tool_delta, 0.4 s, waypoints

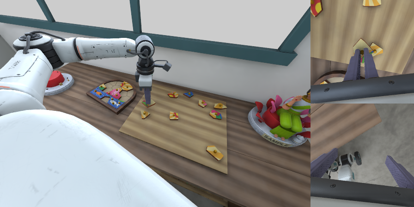R 443 310 -88, 0 100 0, 49 0 -87, 128. L -36 413 407, 0 100 0, -2 0 -100, 10. Base. Head 36 47. Camera 495, 0 73 68, 100 0 0

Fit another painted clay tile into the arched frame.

R500500500 L395447506500499471496 B500500500 E500500
